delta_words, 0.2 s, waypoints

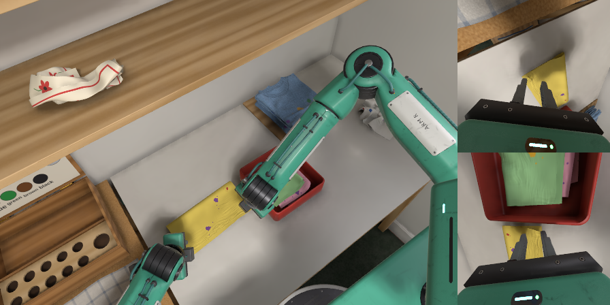R 8 885 440, -11 93 34, 65 33 -69, 30. L -186 887 295, 3 90 44, -7 -44 90, 29. Base. Camera 938, -5 81 58, 100 7 0

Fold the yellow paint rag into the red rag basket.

R right 2 up 18 tipnear 5 cw 4 open 4 L right 4 up 16 away 2 tipnear 7 cw 5 tipright 1 open 4 B500500500
